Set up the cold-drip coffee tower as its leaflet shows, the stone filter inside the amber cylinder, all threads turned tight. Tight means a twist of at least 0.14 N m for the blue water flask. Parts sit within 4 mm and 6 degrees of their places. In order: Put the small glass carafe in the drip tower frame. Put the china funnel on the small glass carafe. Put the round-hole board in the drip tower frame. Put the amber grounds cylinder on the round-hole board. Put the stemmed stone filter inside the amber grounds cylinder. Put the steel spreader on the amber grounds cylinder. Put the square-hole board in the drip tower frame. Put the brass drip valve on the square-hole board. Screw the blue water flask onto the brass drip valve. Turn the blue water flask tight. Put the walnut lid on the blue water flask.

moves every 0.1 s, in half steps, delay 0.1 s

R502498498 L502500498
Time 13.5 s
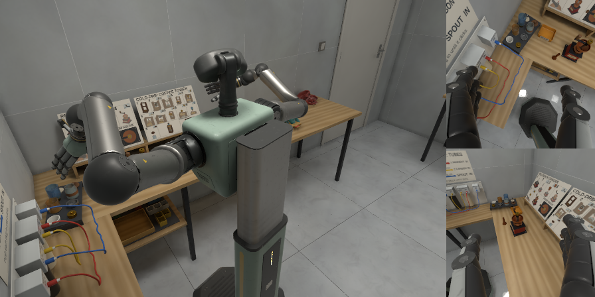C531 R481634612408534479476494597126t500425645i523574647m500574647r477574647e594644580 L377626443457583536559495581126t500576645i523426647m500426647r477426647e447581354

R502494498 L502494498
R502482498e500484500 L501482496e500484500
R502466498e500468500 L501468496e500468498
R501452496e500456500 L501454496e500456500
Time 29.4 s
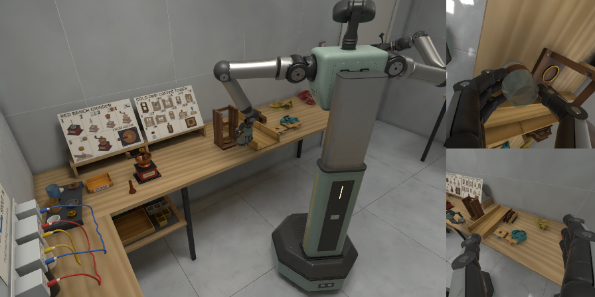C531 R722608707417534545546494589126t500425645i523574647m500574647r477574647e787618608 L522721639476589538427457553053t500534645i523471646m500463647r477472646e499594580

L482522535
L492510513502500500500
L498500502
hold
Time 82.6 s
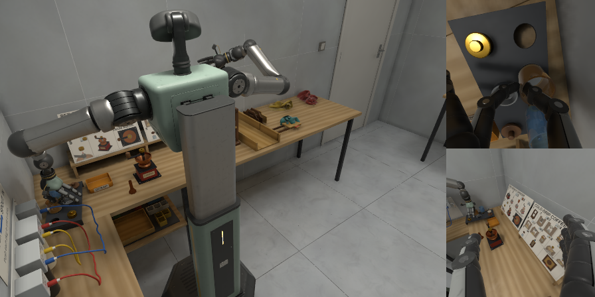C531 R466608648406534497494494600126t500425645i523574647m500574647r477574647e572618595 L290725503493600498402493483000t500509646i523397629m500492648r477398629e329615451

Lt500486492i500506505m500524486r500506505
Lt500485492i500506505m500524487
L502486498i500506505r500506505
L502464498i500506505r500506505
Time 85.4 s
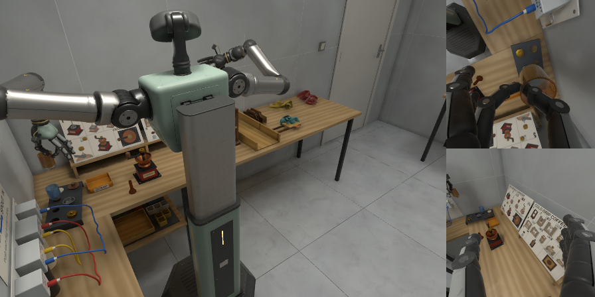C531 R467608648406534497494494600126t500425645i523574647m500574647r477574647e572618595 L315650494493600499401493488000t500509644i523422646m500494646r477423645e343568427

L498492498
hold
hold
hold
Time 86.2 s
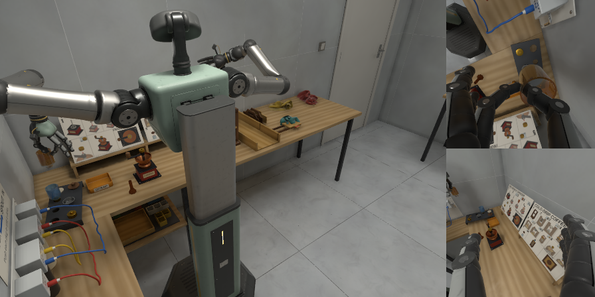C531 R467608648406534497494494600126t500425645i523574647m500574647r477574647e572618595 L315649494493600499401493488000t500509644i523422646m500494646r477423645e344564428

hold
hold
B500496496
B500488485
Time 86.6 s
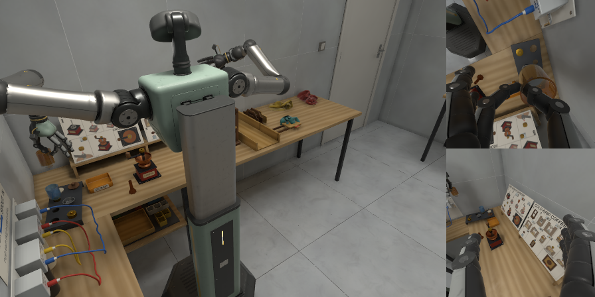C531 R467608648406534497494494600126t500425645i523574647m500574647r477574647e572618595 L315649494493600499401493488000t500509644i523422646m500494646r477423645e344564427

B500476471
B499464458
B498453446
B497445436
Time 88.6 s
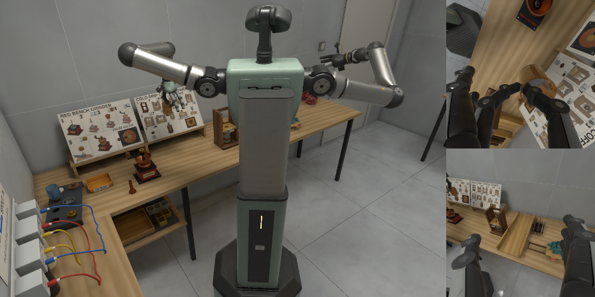C531 R641608646425534557559494581126t500425645i523574647m500574647r477574647e687618540 L427649623494600503416494553000t500509644i523422646m500494646r477423645e404564548

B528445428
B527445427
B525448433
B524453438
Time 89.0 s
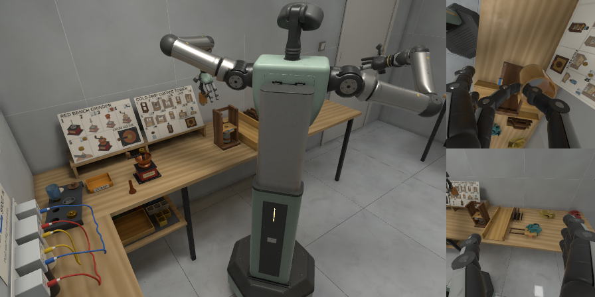C531 R691608631439534571574494566126t500425645i523574647m500574647r477574647e712619518 L476649654495600504429493570000t500509644i523422646m500494646r477423645e438564586

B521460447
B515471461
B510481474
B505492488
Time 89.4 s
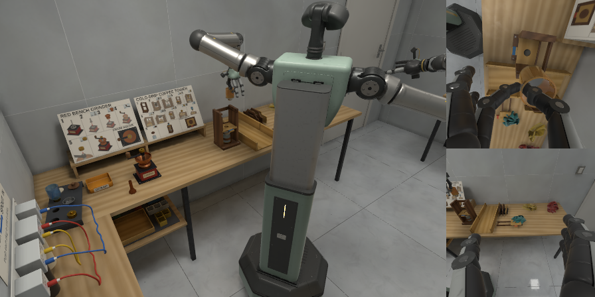C531 R723609615450534579583495555126t500425645i523574647m500574647r477574647e728619499 L514648669495600505440493580000t500509644i523422646m500494646r477423645e467564609

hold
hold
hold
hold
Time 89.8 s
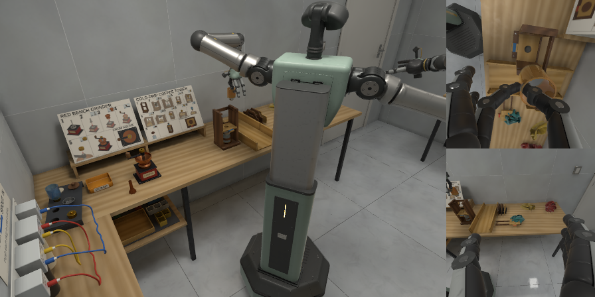C531 R722607614451534580584494554126t500425645i523574647m500574647r477574647e729618496 L513649670496600505441493580000t500509644i523422646m500494646r477423645e471564612

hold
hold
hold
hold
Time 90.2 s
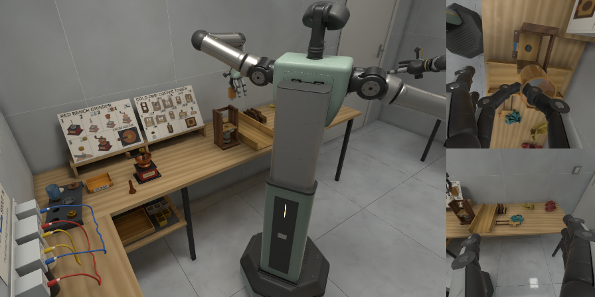C531 R724608614451534580584494554126t500425645i523574647m500574647r477574647e729618496 L515648670495600505441493580000t500509644i523422646m500494646r477423645e471564612

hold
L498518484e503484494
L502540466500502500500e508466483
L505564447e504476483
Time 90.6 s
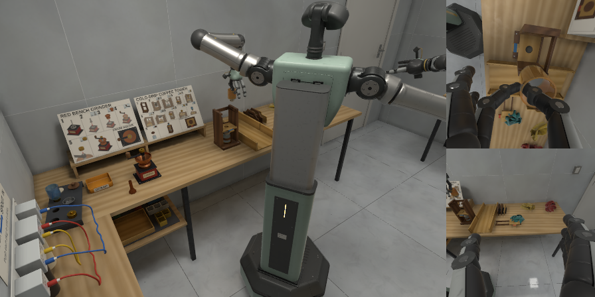C531 R723608614451534580584494554126t500425645i523574647m500574647r477574647e729618496 L514652668496600505441493580000t500509644i523422646m500494646r477423645e472562611

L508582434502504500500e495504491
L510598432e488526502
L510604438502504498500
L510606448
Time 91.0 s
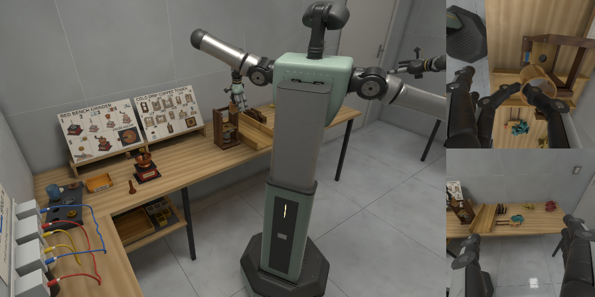C531 R723608614451534580584494554126t500425645i523574647m500574647r477574647e729618496 L516671655495600506443493582000t500509644i523422646m500494646r477423645e471562609

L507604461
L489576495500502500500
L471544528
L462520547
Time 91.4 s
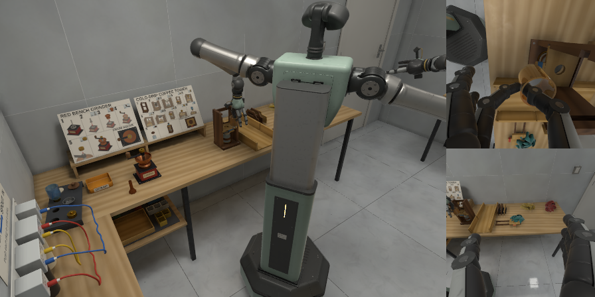C531 R723608614451534580584494554126t500425645i523574647m500574647r477574647e729618496 L515690652496600506444493583000t500509644i523422646m500494646r477423645e469573615

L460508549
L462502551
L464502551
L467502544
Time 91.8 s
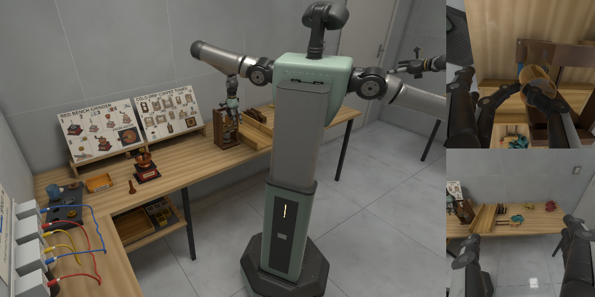C531 R723608614451534580584494554126t500425645i523574647m500574647r477574647e729618496 L507693663496600506444493583000t500509644i523422646m500494646r477423645e469576616

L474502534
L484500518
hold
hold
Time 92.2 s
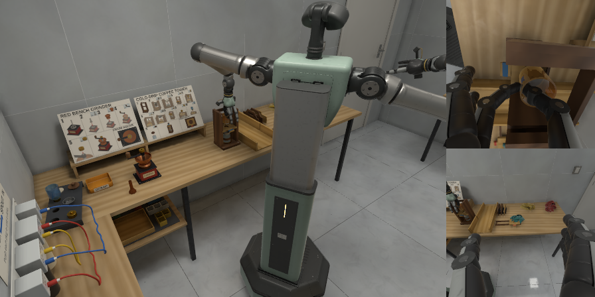C531 R723608614451534580584494554126t500425645i523574647m500574647r477574647e729618496 L503693670496600506444493583000t500509644i523422646m500494646r477423645e469579617

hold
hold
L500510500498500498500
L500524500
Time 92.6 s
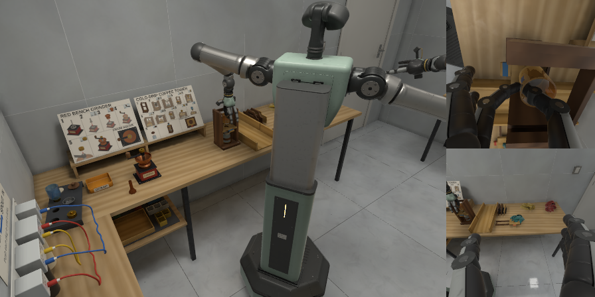C531 R723608614451534580584494554126t500425645i523574647m500574647r477574647e729618496 L503693669496600506444493583000t500509644i523422646m500494646r477423645e469579617

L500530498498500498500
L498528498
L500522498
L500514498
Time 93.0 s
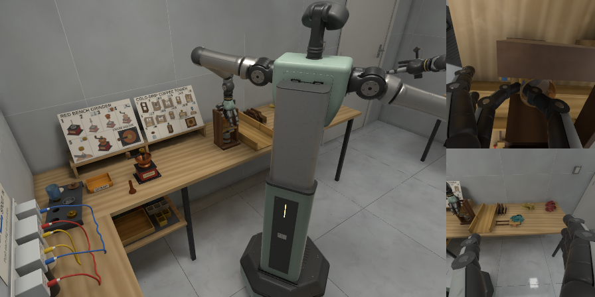C531 R723608614451534580584494554126t500425645i523574647m500574647r477574647e729618496 L503700670497600504444495583000t500509644i523422646m500494646r477423645e469585618

L500506498
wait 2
L500500498t500492497m500511495
L500502498t500499500m500501500
Lt500501500m500499500
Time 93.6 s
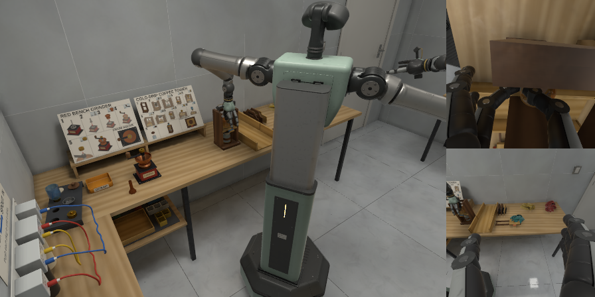C531 R723608614451534580584494554126t500425645i523574647m500574647r477574647e729618496 L503701670497600504444495583000t500509645i523422646m500493647r477423645e469586619

hold
Lt500501500m500500499
Lt500501500i500498499m500499500r500498499
Lt500505500i500497498m500494500r500497499
Lt500508500i500487493m500491500r500486493
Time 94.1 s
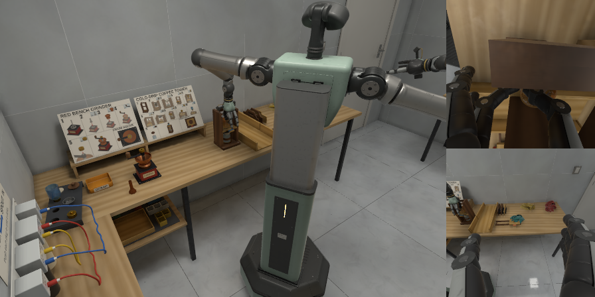C531 R723608614451534580584494554126t500425645i523574647m500574647r477574647e729618496 L503702670497600504444495583002t500511645i523422645m500491646r477422645e469587619

Li500483490m500493500r500483491
Lt500503500i500484490m500497500r500484490
L500488498i500489492r500488491
L500470498i500492494r500492493
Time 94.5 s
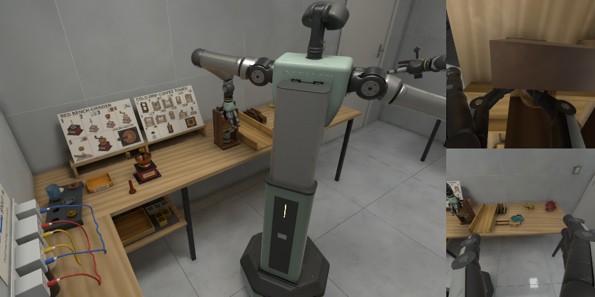C531 R723608614451534580584494554126t500425645i523574647m500574647r477574647e729618496 L503702670497600504444495583015t500518645i523405635m500484646r477405635e469587619

L506460485i500494495r500494495
L522462465
L535468445
L544478432500500498500
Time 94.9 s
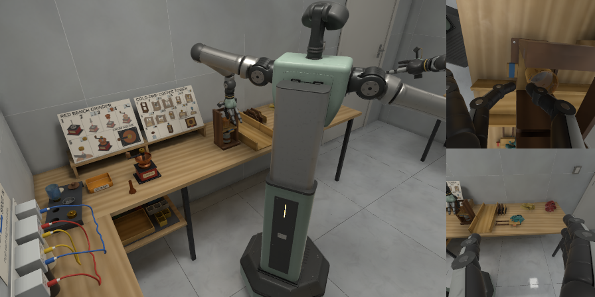C531 R723608614451534580584494554126t500425645i523574647m500574647r477574647e729618496 L506694665497600504444495583015t500517645i523398630m500485646r477398629e469580617

L537480429505496489500
L525474428515488476500
L506464437521480463500t500501500m500499500
L488460453526476454500
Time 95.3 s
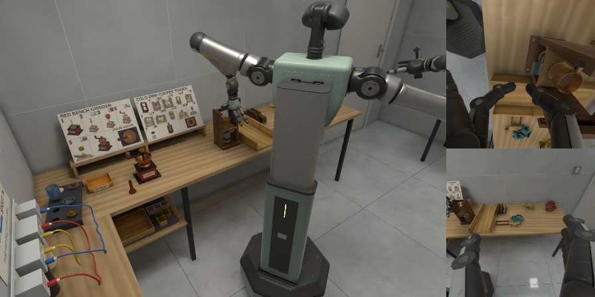C531 R723608614451534580584494554126t500425645i523574647m500574647r477574647e729618496 L513689650508599511439496579015t500517645i523398629m500485646r477397629e470566610

L472456469530474452500t500502500m500498500
L448448490529474456500m500498500e500460393
L423440510523472463500t500502500m500498500
L407440528513476476500t500502500m500498500
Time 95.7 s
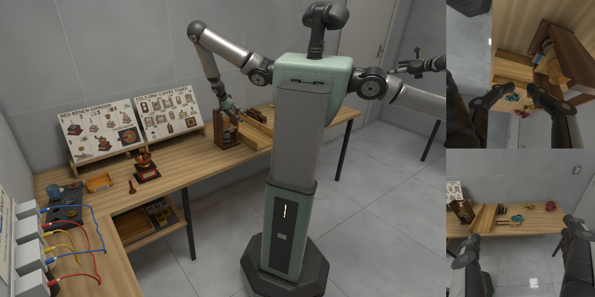C531 R723608614451534580584494554126t500425645i523574647m500574647r477574647e729618496 L506679646534588534425504566018t500519645i523398629m500483646r477398629e471550588

L400444539501482492500t500502500m500498500
L399452545491486509500t500502500
L399458545483490524500
L407468542475496538500m500499500
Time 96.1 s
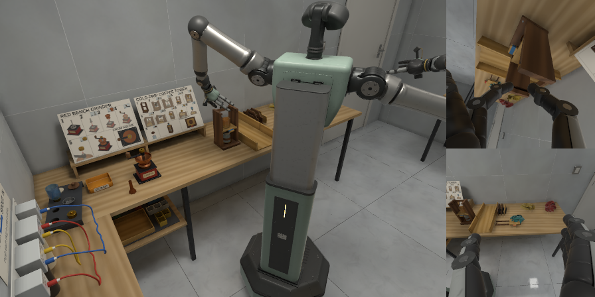C531 R723608614451534580584494554126t500425645i523574647m500574647r477574647e730618496 L485667654531587538417505555022t500521645i523398629m500481646r477398629e474544580

L416476539471502544500
L441486528477502537500
L464494515485502526500
L482498504494502513500
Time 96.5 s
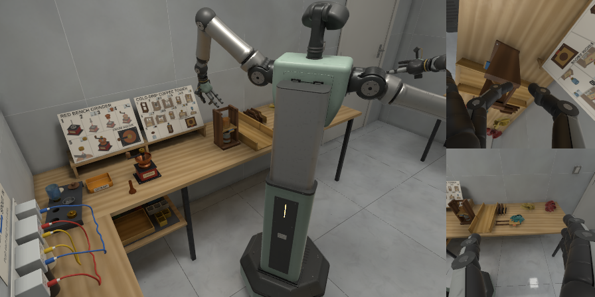C531 R723608615451534580584494554126t500425645i523574647m500574647r477574647e729618496 L469663662505598521417492555024t500521645i523398629m500480646r477398629e481538593

L494498497499500504500
hold
hold
hold
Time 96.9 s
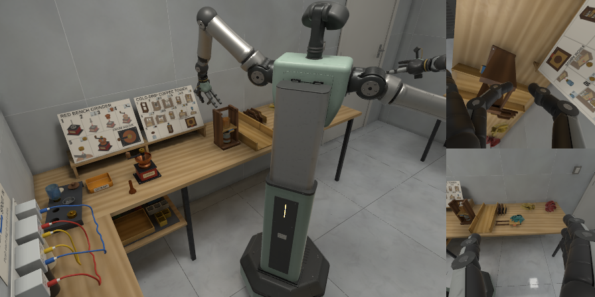C531 R723608614451534580584494554126t500425645i523574647m500574647r477574647e729618496 L468663662501598519418490556024t500521645i523398629m500480646r477398629e482537596

hold
L500500500
hold
L500500498
hold
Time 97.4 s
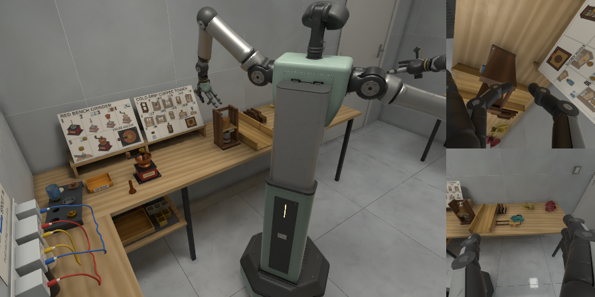C531 R723608614451534580584494554126t500425645i523574647m500574647r477574647e729618496 L468663662501598519418490556024t500521645i523398629m500480646r477398629e482537596

hold
hold
B499502502
B496508506
B491516512
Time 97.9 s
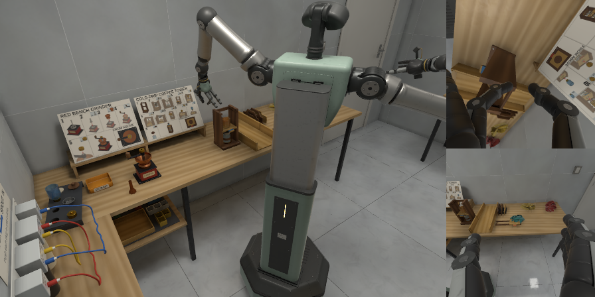C531 R723608615450534580584494554126t500425645i523574647m500574647r477574647e729618497 L467663662501598519417490555024t500521645i523398629m500480646r477398629e482537596

B485524519
B481532526
B477539531
B473545536
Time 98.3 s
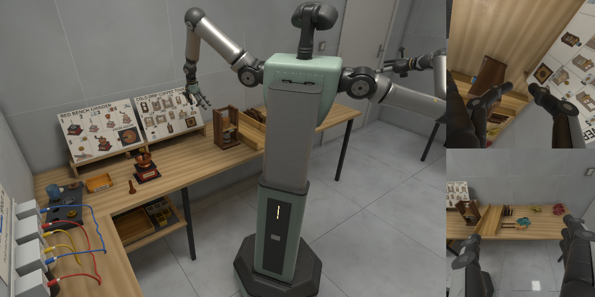C531 R704608622445534576580494560126t500425645i523574647m500574647r477574647e720618503 L446663652500598519414490550024t500521645i523398629m500480646r477398629e467537589

B470549540
B467553543
B466555544
B463559548
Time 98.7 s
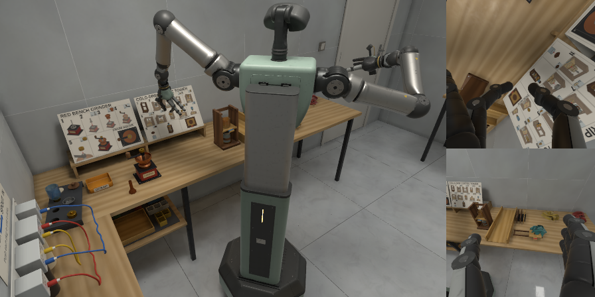C531 R667608632436534569572494569126t500425645i523574647m500574647r477574647e699618516 L407663631498598519409490539024t500521645i523398629m500480646r477398629e438537572

B463559548
B464558548
B465557547
B467554544
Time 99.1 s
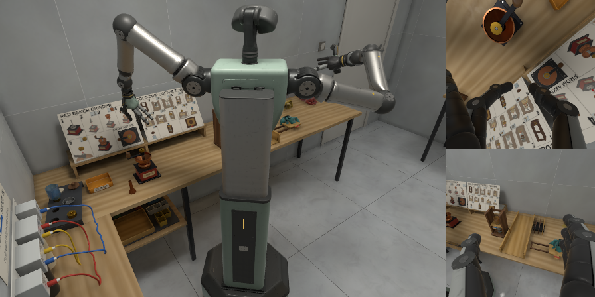C531 R621608638427534559561494579126t500425645i523574647m500574647r477574647e670618528 L365663600495598519404490525024t500521645i523398629m500480646r477398629e404537545

B469551541
B471547538
B475541533
B479534528
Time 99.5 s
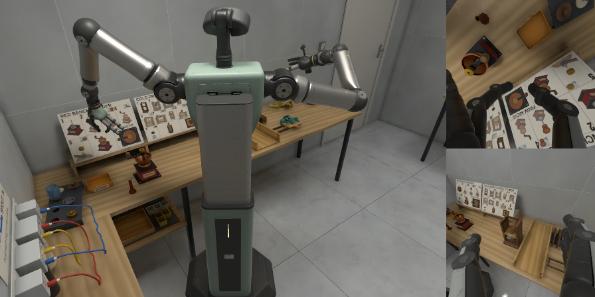C531 R583607638421534550551494586126t500425645i523574647m500574647r477574647e644618535 L333663569493598518401491514024t500521645i523398629m500480646r477398629e378537519

B483528523
B488521517
B493513510
hold
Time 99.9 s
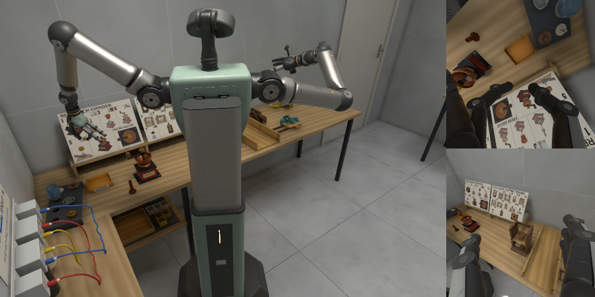C531 R564607636418534545546494589126t500425645i523574647m500574647r477574647e630618537 L319663551492598518401491507024t500521645i523398629m500480646r477398629e365537502

hold
hold
hold
hold
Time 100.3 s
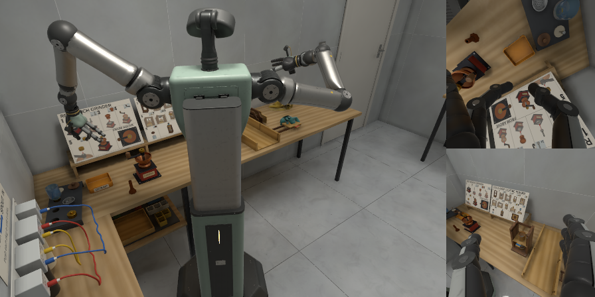C531 R564608637417534545546494589126t500425645i523574647m500574647r477574647e628618538 L319663551492598517401490507024t500521645i523398629m500480646r477398629e364537501

hold
hold
hold
hold
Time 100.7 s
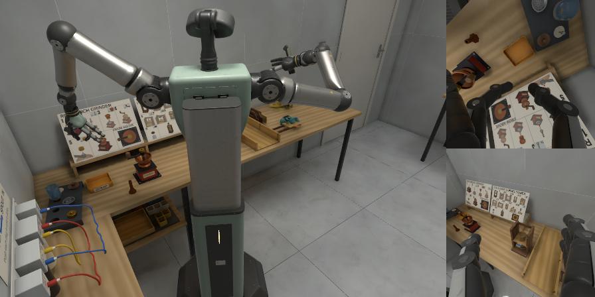C531 R563608636417534545546494589126t500425645i523574647m500574647r477574647e628618538 L318663551492598517401490507024t500521645i523398629m500480646r477398629e364537501

hold
L487516494503498506500
L470536488505496509500
L451558482510492513500
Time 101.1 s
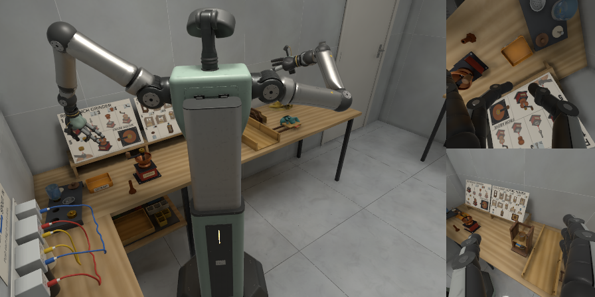C531 R564608637417534545546494589126t500425645i523574647m500574647r477574647e628618538 L317665551489598519401488506024t500521645i523398629m500480646r477398629e363538501

L439574478512490517500
L430586473512488515500
L428588471513484510500
L426590471513484504500
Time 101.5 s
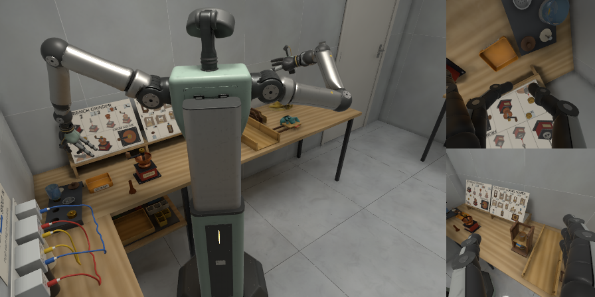C531 R564608636417534545546494589126t500425645i523574647m500574647r477574647e628618538 L303682546478594525402478497024t500521645i523398629m500480646r477398629e354550499

L424588471512484498500
L420584474511482493500
L416582476510482487500
L419574482508484483500
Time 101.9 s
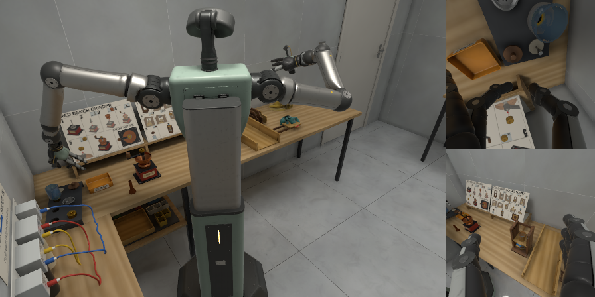C531 R564608637417534545546494589126t500425645i523574647m500574647r477574647e628618538 L285701541478593530403483482024t500521645i523398629m500480646r477398629e345570501

L426562485506486481500
L442544489504488485500
L461526493503492492500
L481510494
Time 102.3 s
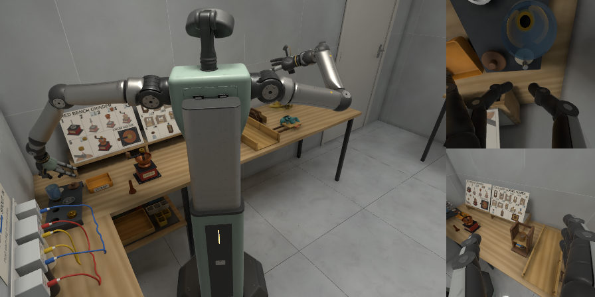C531 R563608637417534545546494589126t500425645i523574647m500574647r477574647e628618538 L271713539488594532404497473024t500521645i523398629m500480646r477398629e341594507

hold
hold
hold
hold
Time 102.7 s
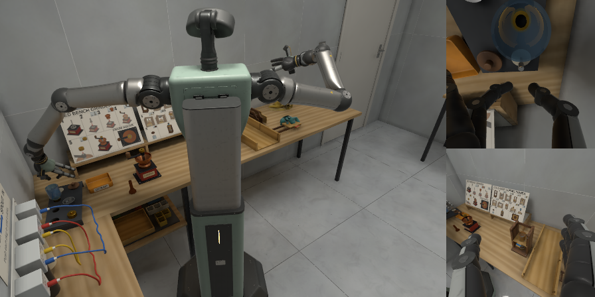C531 R564608637417534545546494589126t500425645i523574647m500574647r477574647e628618538 L269714538488594533404497472024t500521645i523398629m500480646r477398629e341598509

hold
hold
L499496496
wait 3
L504516498
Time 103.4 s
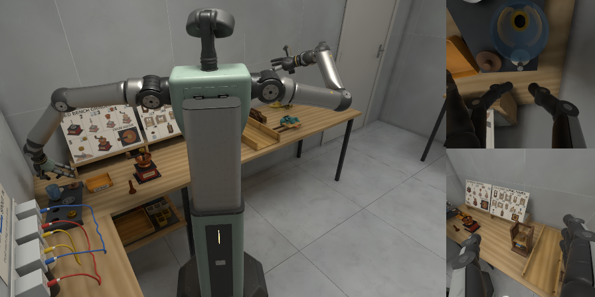C531 R563608637417534545546494589126t500425645i523574647m500574647r477574647e628618538 L269714538488594533404497472024t500521645i523398629m500480646r477398629e341598509

L504532498
L504542499
L500540498500500500500t500498500m500501500
L502536498t500495500m500505500
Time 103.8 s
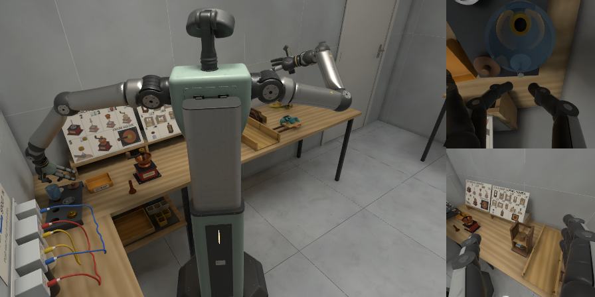C531 R563608637417534545546494589126t500425645i523574647m500574647r477574647e628618538 L269720538488594532404497472024t500521645i523398629m500480646r477398629e341604511

L502528498t500495500
L502516498t500495500m500505500
Lt500495500m500505500
Lt500495500m500505500
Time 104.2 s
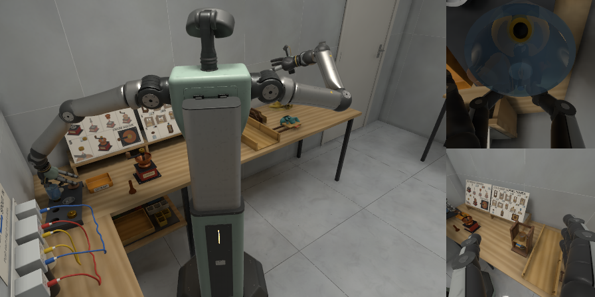C531 R563608637417534545546494589126t500425645i523574647m500574647r477574647e628618538 L269726538488594532404498472015t500517645i523398629m500484646r477398629e343613512

Lt500495500m500505500
Lt500499499m500502499
Lt500495497i500501501m500508496r500502502
Lt500490495i500504504m500516492r500505504
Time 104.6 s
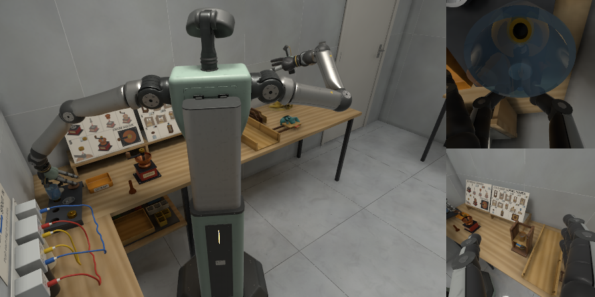C531 R563608637417534545546494589126t500425645i523574647m500574647r477574647e628618538 L269726538488594532404497472009t500514645i523398629m500487647r477398629e343613512

Lt500487494i500508506m500519491r500506505
L502494500t500488495i500508506m500518492r500506505
L507472507i500506505r500506505
L516448516500502500500i500507504r500506505
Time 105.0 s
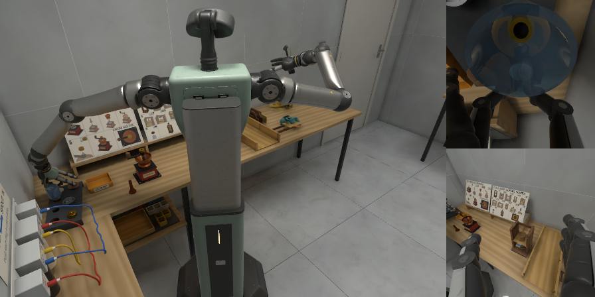C531 R563608637417534545546494589126t500425645i523574647m500574647r477574647e628618538 L270726538488594532404497472007t500513644i523405636m500489646r477404634e343612512

L539432539500508500500i500507504r500507505
L564426562498512498500i500507504
L576418575498514498500i500507504
L579416579500516498500i500507504r500502501
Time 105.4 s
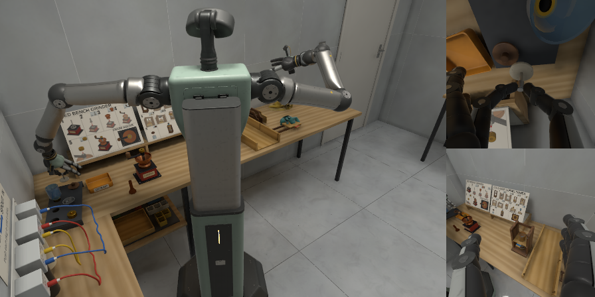C531 R563608637417534545546494589126t500425645i523574647m500574647r477574647e628618538 L279711549490594533403497478007t500513644i523413640m500489646r477411640e341593507

L577418581500516500500i500507504r500503501
L577420579500514500500
L581420578500514498500i500504502r500504502
L582424576500514498500r500506503
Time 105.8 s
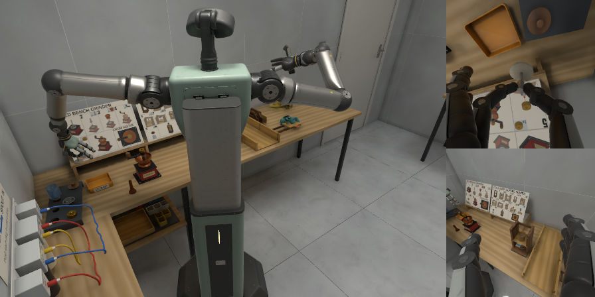C531 R563608637417534545546494589126t500425645i523574647m500574647r477574647e628618538 L297694566493594533401497488007t500513644i523420644m500489646r477414641e343578501

L588432573500514498500r500507503
L596436570500514498500
L603444563500512498500r500504502
L609450561502512498500
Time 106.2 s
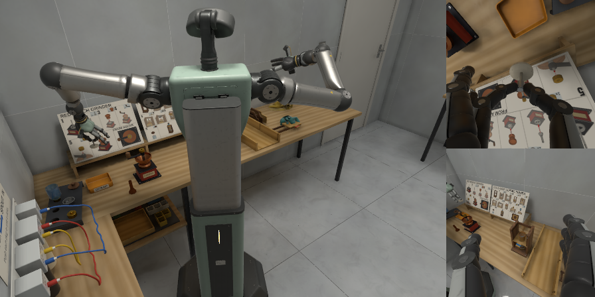C531 R564608637417534545546494589126t500425645i523574647m500574647r477574647e628618538 L316680582497594533400497499007t500513644i523422645m500489646r477421644e345571500

L616460558502514500500
L619470551500512500500
L625478545500510498500
L628486538500510498500
